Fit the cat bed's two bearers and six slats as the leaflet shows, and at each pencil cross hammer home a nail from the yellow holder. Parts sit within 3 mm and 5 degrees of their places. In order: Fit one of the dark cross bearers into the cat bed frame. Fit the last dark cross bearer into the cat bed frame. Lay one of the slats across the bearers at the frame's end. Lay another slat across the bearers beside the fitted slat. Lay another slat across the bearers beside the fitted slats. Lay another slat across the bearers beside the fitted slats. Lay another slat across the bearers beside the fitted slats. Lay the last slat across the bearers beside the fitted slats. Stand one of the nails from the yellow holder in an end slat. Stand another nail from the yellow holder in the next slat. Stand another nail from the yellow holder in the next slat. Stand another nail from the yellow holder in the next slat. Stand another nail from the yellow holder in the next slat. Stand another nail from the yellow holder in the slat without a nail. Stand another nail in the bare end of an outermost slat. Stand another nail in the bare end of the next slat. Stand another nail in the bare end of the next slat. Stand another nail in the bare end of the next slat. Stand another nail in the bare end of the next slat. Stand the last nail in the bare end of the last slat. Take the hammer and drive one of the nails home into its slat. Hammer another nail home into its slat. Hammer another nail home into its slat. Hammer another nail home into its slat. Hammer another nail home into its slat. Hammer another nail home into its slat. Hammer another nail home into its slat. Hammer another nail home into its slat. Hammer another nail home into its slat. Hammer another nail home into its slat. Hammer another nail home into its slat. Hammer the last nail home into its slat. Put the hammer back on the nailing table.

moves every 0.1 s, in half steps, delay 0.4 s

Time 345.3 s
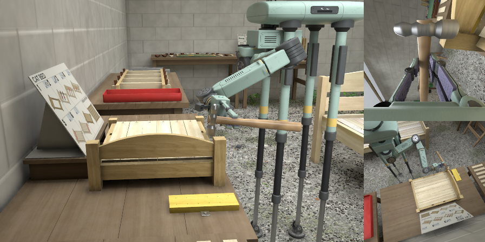C515 R539581518525509404493599507022e601531584

R434612510501500466500
R537414496494500525500e567458525
R580362493502502539500e623420544
R502502500501502494500e496500499
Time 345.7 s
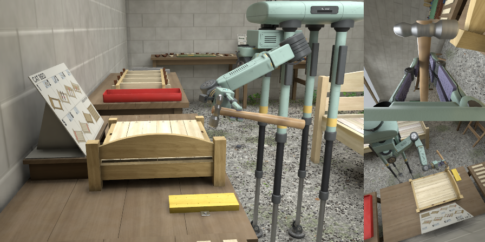C515 R545571518525510404482598506022e609524587

R415658513508502451500e371586457
R452578507502500476500e435538477
R556380493494500536500e589432537
R570378493501502533500e603422539
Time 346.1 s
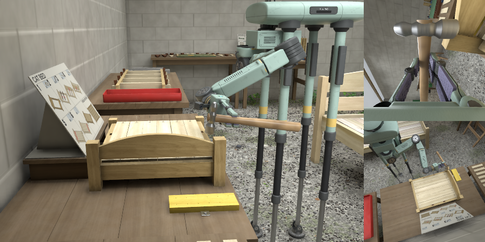C515 R545570518525509404481598504022e608525587

R483538505500500486500e461522488
R415662515502500450500e364594452
R473540504498500489500e468526487
R571356489495500546500
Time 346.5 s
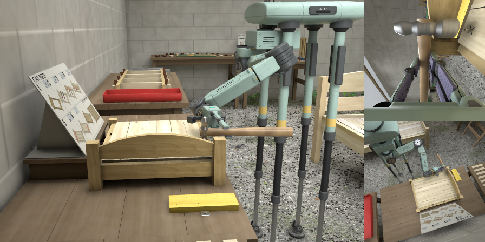C515 R540578518525509404488599506022e603528585

R556402493500502526500
R458586510503500470500
R417658515502500452500
R492498501496500501500
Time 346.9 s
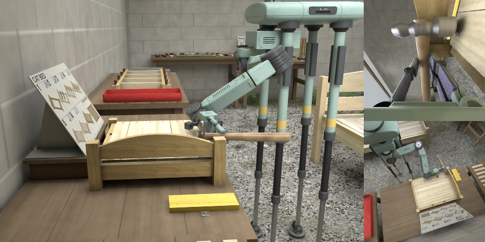C515 R535586519526506404496600505023e596533583

R577350490498502548500
R537430494499502518500e555458521
R442620511502500462500e402576464
R427640513
